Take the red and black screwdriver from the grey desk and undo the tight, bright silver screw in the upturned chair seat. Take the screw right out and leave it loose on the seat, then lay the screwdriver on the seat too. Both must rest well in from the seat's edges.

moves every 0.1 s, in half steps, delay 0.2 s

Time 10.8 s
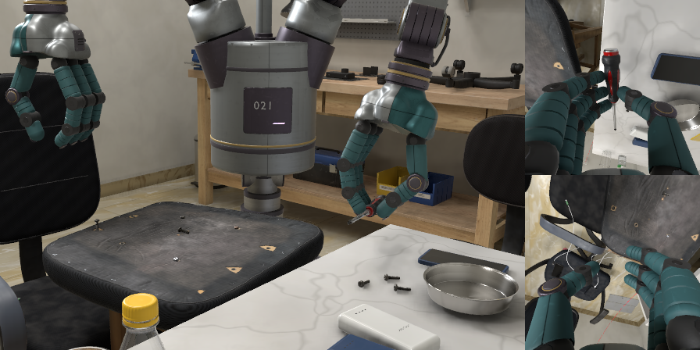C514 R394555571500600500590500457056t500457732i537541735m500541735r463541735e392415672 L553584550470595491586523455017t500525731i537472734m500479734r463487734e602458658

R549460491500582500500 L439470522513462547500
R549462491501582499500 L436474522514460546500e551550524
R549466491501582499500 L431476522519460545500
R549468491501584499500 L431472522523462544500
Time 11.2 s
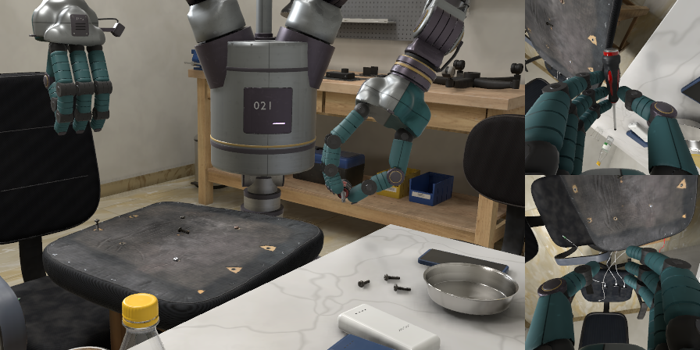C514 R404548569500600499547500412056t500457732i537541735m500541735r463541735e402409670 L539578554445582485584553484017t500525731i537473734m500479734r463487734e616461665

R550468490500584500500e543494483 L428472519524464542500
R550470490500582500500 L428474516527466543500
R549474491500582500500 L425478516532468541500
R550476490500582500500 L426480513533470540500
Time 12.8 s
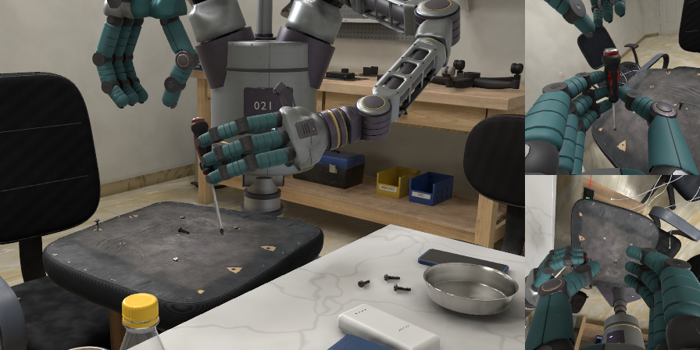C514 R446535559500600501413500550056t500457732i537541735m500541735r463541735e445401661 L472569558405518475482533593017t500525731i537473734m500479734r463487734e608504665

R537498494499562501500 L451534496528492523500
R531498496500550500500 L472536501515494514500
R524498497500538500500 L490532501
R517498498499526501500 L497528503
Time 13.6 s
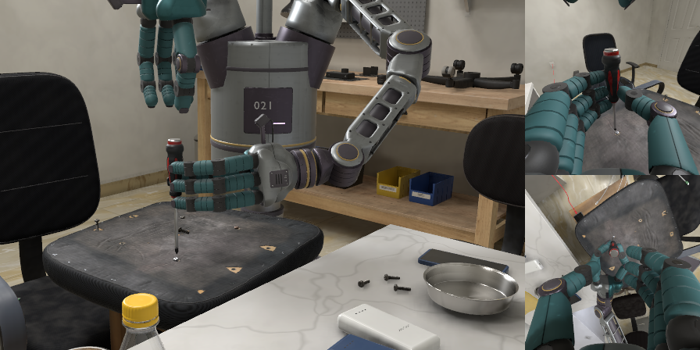C514 R457536556500600500459500591056t500457732i537541735m500541735r463541735e457403660 L461580557404506473474508596017t500525731i537473734m500479734r463487734e594521665

R501496501500500500500
R500496503
R497502503t500505500i500495500m500495500r500495500 Lt500486495i500508497r500506498
R494514503t500507498i500496499m500496499r500496499 L500496503503500500500
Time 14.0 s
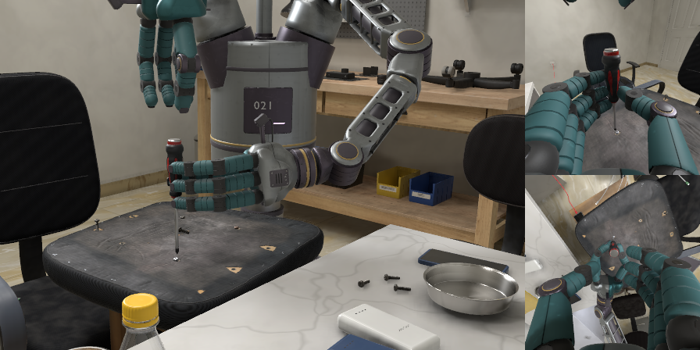C514 R457536556500600500459500591056t500457732i537541735m500541735r463541735e457403660 L461580557404507473473508596017t500525731i537473734m500479734r463487734e594521665

R490528501t500502500i500498500m500498500r500498500 L498498504
R486538496t500503500i500498500m500498500r500498500
R483544496t500510498i500494499m500494499r500494499 L497498503501500501500
R482548498t500501500i500499500m500499500r500499500 L499498501
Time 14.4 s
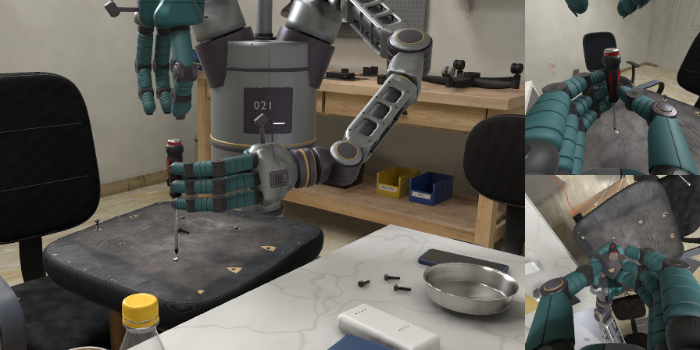C514 R455542556500600500458500591049t500461731i537538734m500538734r463538734e457406658 L460580557404507473473507596017t500525731i537473734m500479734r463487734e594520665

R485548498t500508498i500496499m500496499r500496499 L500500503
R490546498t500496502i500502501m500502501r500502501 L500500503
R494540500r500501501 L500500503
R499534501i500502501m500502501 L500500503
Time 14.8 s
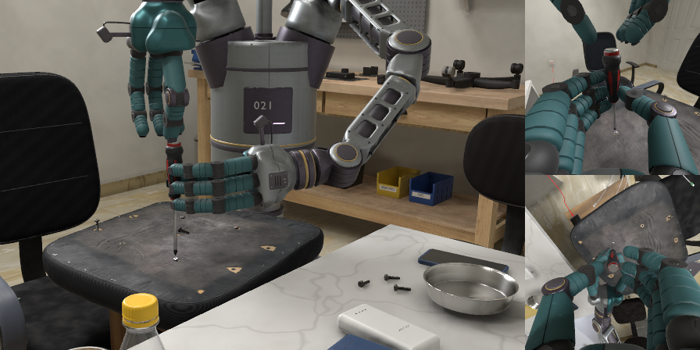C514 R451553554500600501458499591039t500467730i537534734m500534734r463534734e455413654 L460581557404507473473506596017t500525731i537473734m500479734r463487734e593521665

R500524503
R501518504 L500498503
R501512504t500499500 L500498503
hold
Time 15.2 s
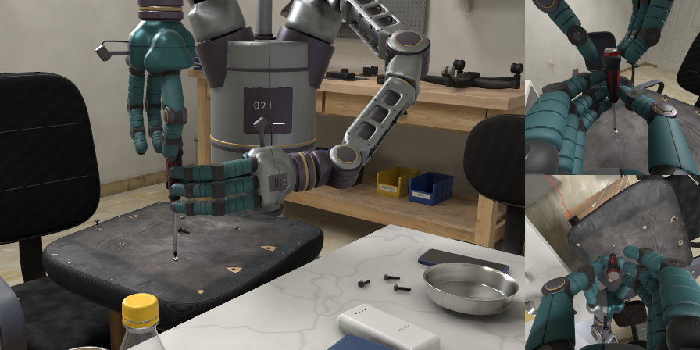C514 R451561554500600500458500591045t500463732i537536735m500536735r463536735e455416652 L460582557404507473473506596017t500525731i537473734m500479734r463487734e593522665

hold
hold
hold
hold
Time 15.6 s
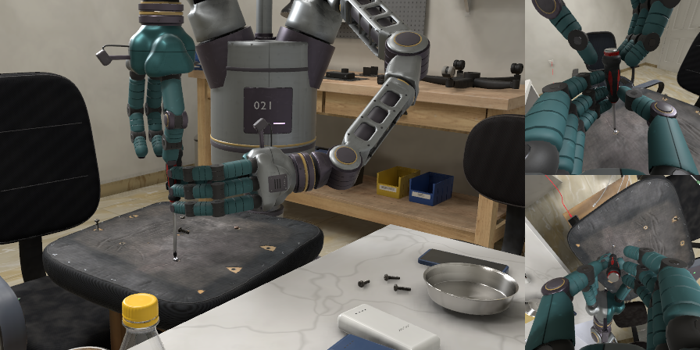C514 R451561555500600500458500591045t500462732i537536735m500536735r463536735e456416652 L460582557404507473473506596017t500525731i537473734m500479734r463487734e593522665

L503494506
L504492507
R500496503
hold
L501498501
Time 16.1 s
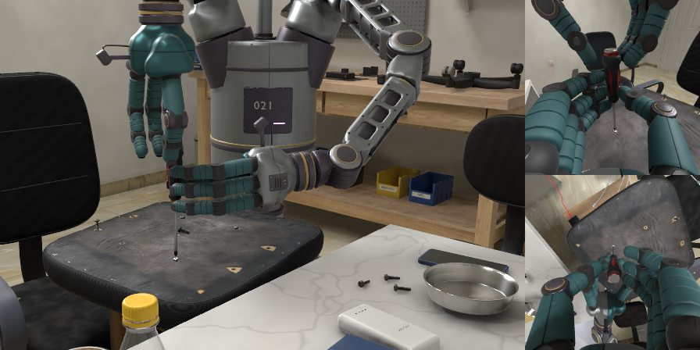C514 R451561554500600500458500591045t500462732i537536735m500536735r463536735e456416652 L460582558404507473473506596017t500525731i537473734m500479734r463487734e594521665

L501502501
L501502504
L501500504501500501500
L500498503
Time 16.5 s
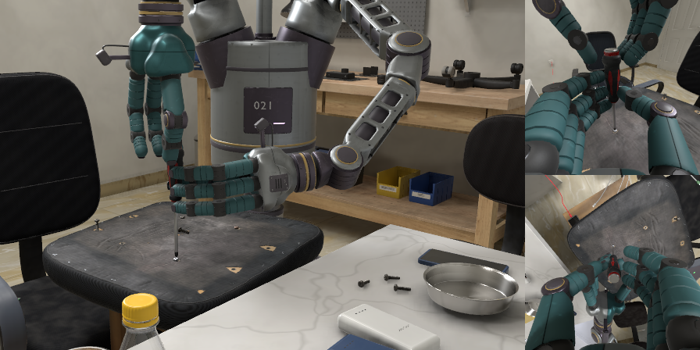C514 R451561554500600500458500591045t500462732i537536735m500536735r463536735e456416652 L460583558404507473473506596017t500525731i537473734m500479734r463487734e593522665

hold
hold
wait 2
R504496507t500504500i500497500m500497500r500497500
R506498510t500506500i500495500m500495500r500494500
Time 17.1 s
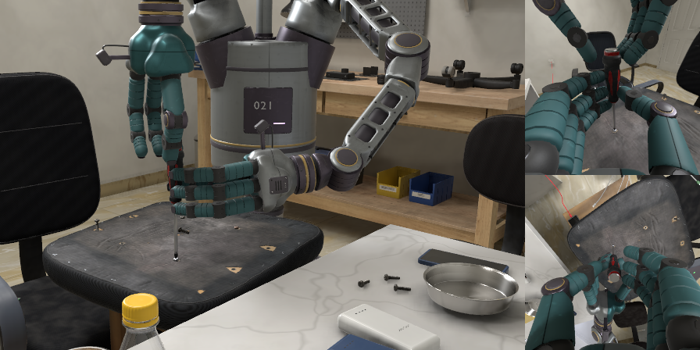C514 R451561554500600500458500591045t500462732i537536735m500536735r463536735e456416652 L460583558404507473473505596017t500525731i537473734m500479734r463487734e593522665

Ri500495500m500495500
Rt500506500i500495500m500495500r500494500
Rt500506500i500495500m500495500r500494500
Rt500506500i500495500m500495500r500494500
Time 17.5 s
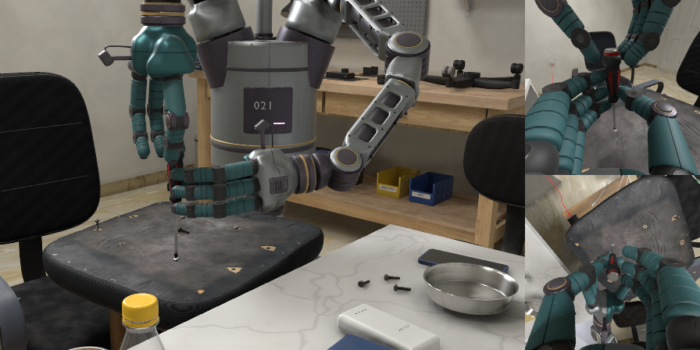C514 R452561556500600500458500591036t500467732i537531735m500531735r463530735e456415652 L460583558404507473473505596017t500525731i537473734m500479734r463487734e593522665

Rt500506500i500495500m500495500r500494500
Rt500506500i500495500m500495500r500494500
Rt500506500i500495500m500495500r500499500
Rt500506500i500495500m500495500
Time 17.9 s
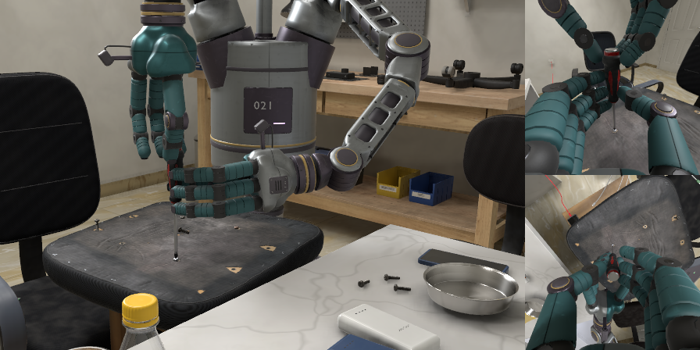C514 R452561555500600500458500591023t500474732i537525735m500525735r463524735e456416652 L460583558404507473473505596017t500525731i537473734m500479734r463487734e593522665

Rt500501500i500495500m500494500 Lt500490496i500506498m500506498r500505498
Ri500495500m500499499 Lt500496499i500502500m500502500r500502500
Rt500499499i500495500r500499499 Lt500501500i500499500m500499500r500499500
Ri500494500m500500499 Lt500501500i500499500m500499500r500499500
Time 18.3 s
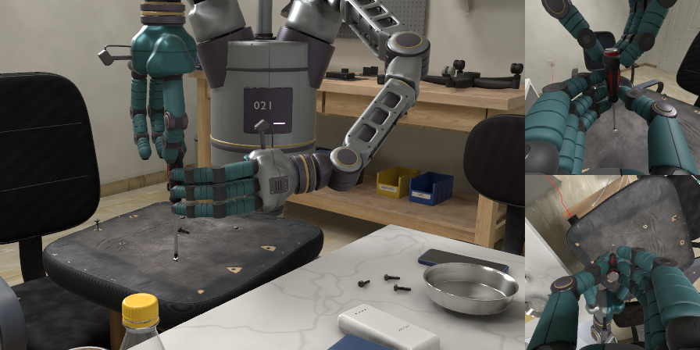C514 R452561555500600500458500591017t500477733i537519735m500522736r463524735e456416652 L460583558404507473473505596017t500525731i537473734m500479734r463487734e593522665

Ri500494500 L500496503t500502500i500498500m500498500r500498500
Ri500494500 Lt500502500i500498500m500498500r500497500
Rt500502499i500499499 Lt500506500i500494500m500493500r500492500
Rt500507498i500498499m500496499r500496499 Lt500506500r500485500
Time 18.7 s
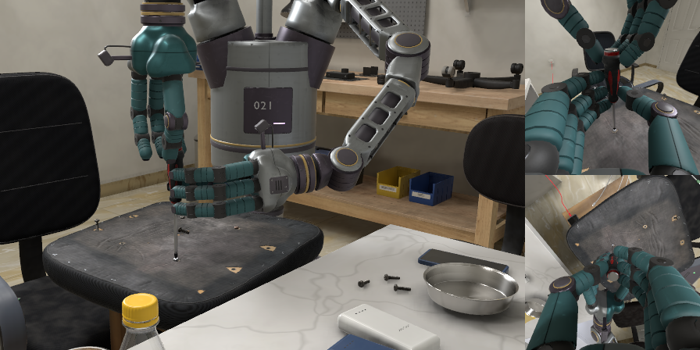C514 R452561555500600500458500591019t500476732i537513735m500523735r463524735e456416652 L461583558404507473473505596022t500527731i537471734m500477735r463485735e593522666

Rt500511496i500497498m500494498r500494498 Lt500504500i500497500r500485500
Rt500508498i500498499m500496499r500495499 Li500501500r500491500
Rt500507498i500497499m500496499r500496499 Li500503500r500498500
R500498503t500496502i500501501m500501501r500501501 L499500501501500504500i500504500
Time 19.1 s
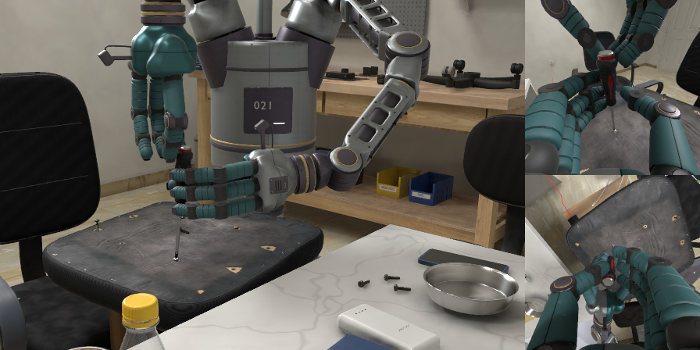C514 R452561555500600500458500591008t500483730i537510733m500519733r463520733e456416652 L460583558404506473473505596033t500532732i537466734m500471735r463470735e593522665

R500502503t500499502i500500501m500498501r500498501 L494504503502500509500
R500504503t500499502m500498501 L490508501504500510500
Rt500501502m500496501r500496501 L489508502504500510500
R501498501t500503501m500496500r500496500
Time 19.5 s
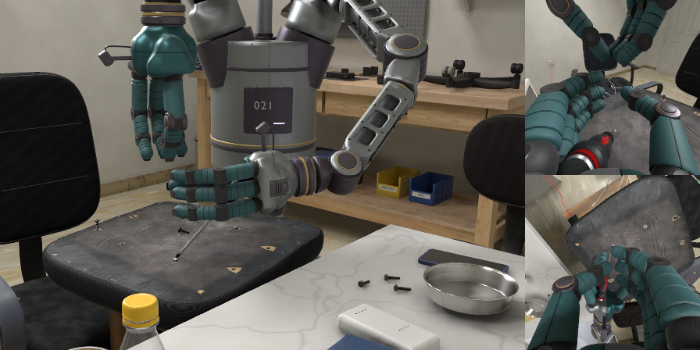C514 R452562556500600500458500591006t500483731i537510734m500517734r463519734e456416652 L460584557404503473473503596034t500532732i537470734m500470735r463470735e590525666

Rt500504500m500495500r500495500
Rt500504500m500495500r500495500
Rm500496500r500495500 L488504505
Rt500502499i500499500m500498499r500499499
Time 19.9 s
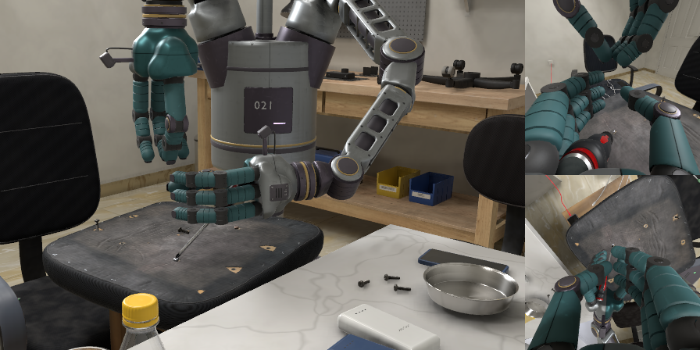C514 R452562556500600500458500591000t500486732i537509734m500513735r463514735e456416652 L460584557404503473473501596034t500532732i537470734m500470735r463470735e590526666

Rt500503499i500498500m500497499r500499500
R499498501t500504499 L488502505i500500501
R496498501
Rt500503499
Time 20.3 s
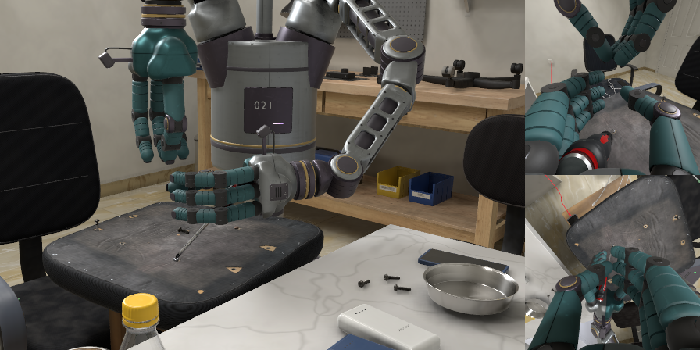C514 R452562555500600500458500591000t500487732i537508734m500512735r463511735e456416652 L460584557404503473473501596034t500532732i537470735m500470735r463470735e590525666

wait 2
Lt500498500i500502499m500503500r500503500
Lt500496500m500505500r500505500
Lm500505500r500505500
Lt500496500m500505500r500505500
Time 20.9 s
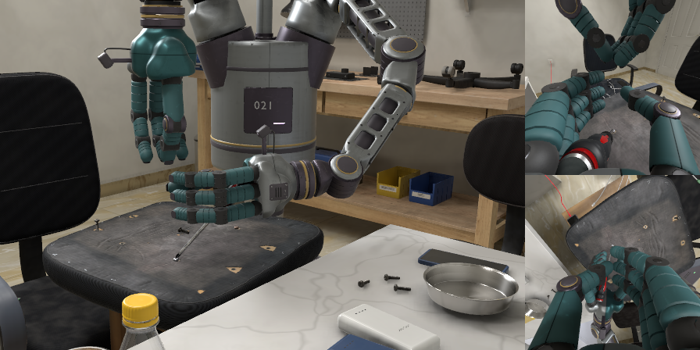C514 R452562555500600500458500591000t500488732i537507734m500512735r463511735e456417652 L460584557404503473473501596032t500532732i537471735m500472735r463471735e590525666

Lt500496500m500505500r500505500
Rm500497499 Lt500496500m500505500r500505500
Lt500496500m500505500r500505500
Rt500502499 Lt500496500m500505500r500505500
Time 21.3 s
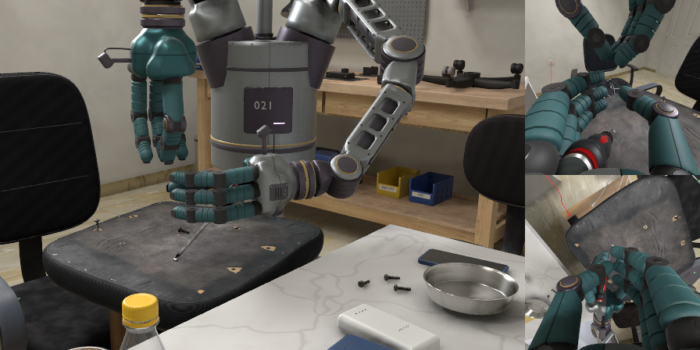C514 R452562555500600500458500591000t500488732i537507734m500512735r463511735e456417652 L460584557404503473473501596021t500527731i537472734m500478735r463478735e590525666

Lt500496500m500505500r500505500
Lt500496500m500506500r500505500
Lt500496500m500506500r500505500
Lt500496500m500506500r500505500
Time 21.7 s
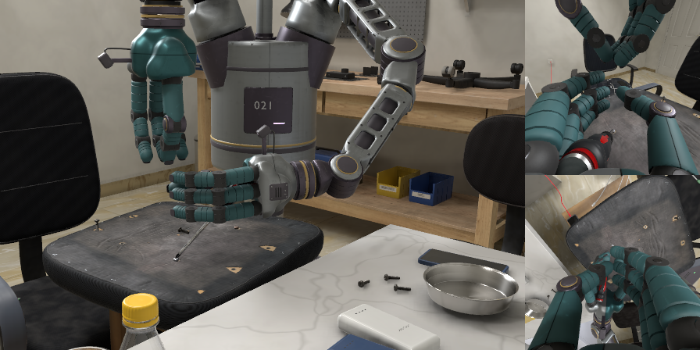C514 R452562555500600500458500591000t500487732i537507734m500512735r463511735e456417652 L460584557404503473473501596010t500522731i537472734m500484735r463483735e590525666

Lt500496501m500505500r500505500
Lt500496501r500504500
Lt500496500
Lt500494500
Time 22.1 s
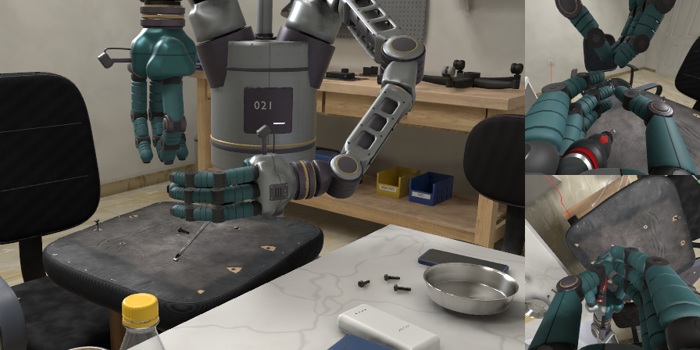C514 R452562555500600500458500591000t500487732i537507734m500512735r463511735e456417652 L460584557404503473473501596000t500518732i537472734m500490735r463489735e590525666

Lt500496498i500501500m500503499r500502499
Lt500495497i500503499m500505498r500503498
Rm500498499 Lt500499499i500501500m500503499r500501500
Lt500499499
Lr500499500
Lm500503499
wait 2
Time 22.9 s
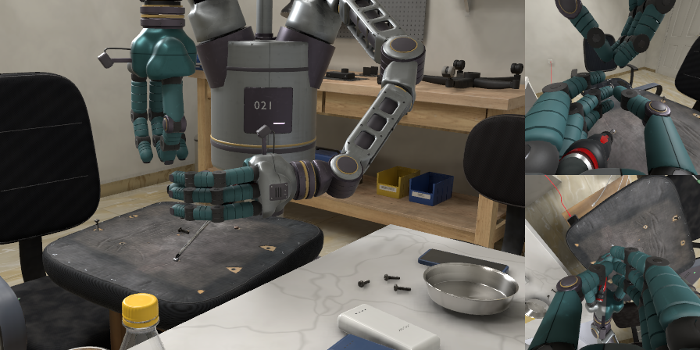C514 R452562555500600500458500591000t500488732i537507734m500513735r463511735e456417652 L460584557404503473473501596000t500515732i537473734m500490735r463492734e590525666

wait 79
L500496503500500500500
hold
hold
R500496503
L498498504
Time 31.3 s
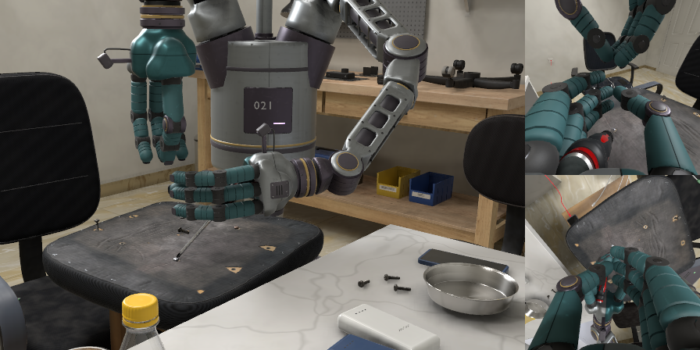C514 R451563555500600500458500591000t500488732i537507734m500513735r463511735e456416652 L460584557404505473473501596000t500515732i537473734m500490735r463492734e591524666

hold
hold
L500496503500500500500
R500496503
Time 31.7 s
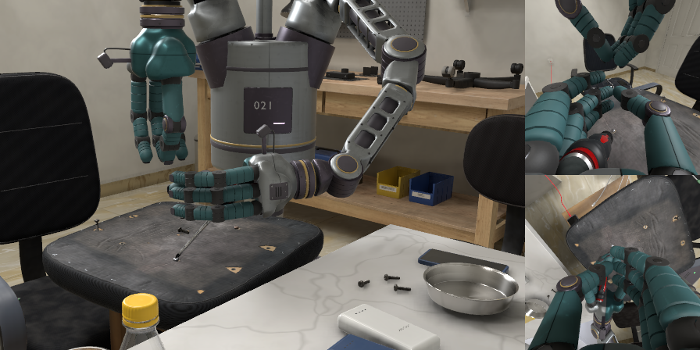C514 R452563555500600500458500591000t500488732i537507734m500513735r463511735e456416652 L460584557404504473473501596000t500515732i537473734m500490735r463492734e591525666

hold
hold
R499494501500502494500t500501499i500501500 L494498503498500504500t500499500i500499500m500501499r500499501
R496492501502504490500t500494500i500508501m500505500r500507500 L490502504500500508500t500523508i500481505m500477507r500475508
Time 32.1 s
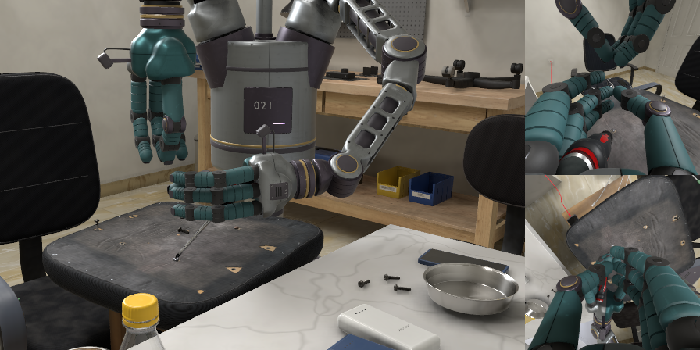C514 R451563555500600500458500591000t500488732i537507734m500513735r463511735e456416652 L460584557404504473473501596000t500515732i537473734m500490735r463492734e591525666

R487488501505506485500t500480500i500520501m500518500r500519500 Lt500568510i500449508m500430509r500442511
R487486501505506479500t500477499i500529500r500519499 L490502504t500594502i500422502m500406502r500400500
R484488501504506478500t500475500i500524500m500521500r500521500 Lt500575496i500429494m500422493
R484488501504508478500t500484500m500514499r500514500 L490500504t500549489i500448488m500456490
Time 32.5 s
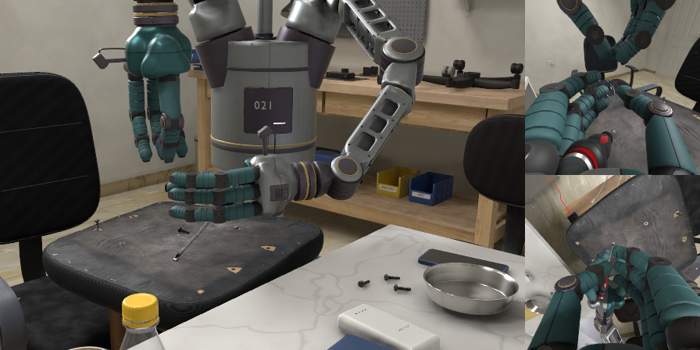C514 R451561555508600502461501592016t500478732i537519735m500522735r463521734e448418651 L461584557404502473473501596076t500552742i537440742m500448745r463454744e590526666

R487490501506508476500 Li500467487m500480493r500481493
R489494499506508476500t500497500 L494500503498502507500t500513495i500479491r500492497
R487502501504508478500m500501500 L494500503i500489495
R489504502504508478500 Li500498499
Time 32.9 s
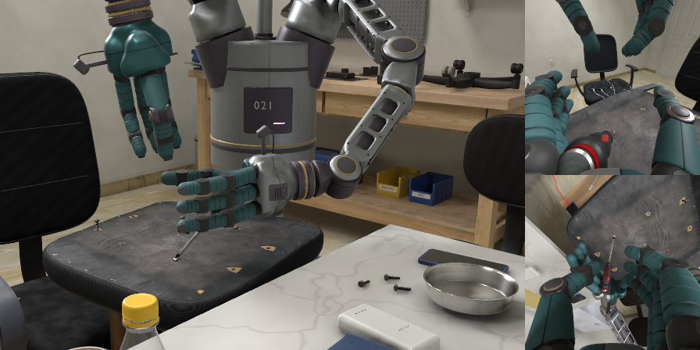C514 R449559555523597505467503594052t500458732i537538735m500539734r463538734e437423650 L460584558404503473473501596200t500615733i537373730m500386735r463386735e590526666

R490504504506506476500 Li500504502
R490504504506506476500 Li500508503
R489506502504508478500 Li500509504
R489506502504508478500 Li500510504
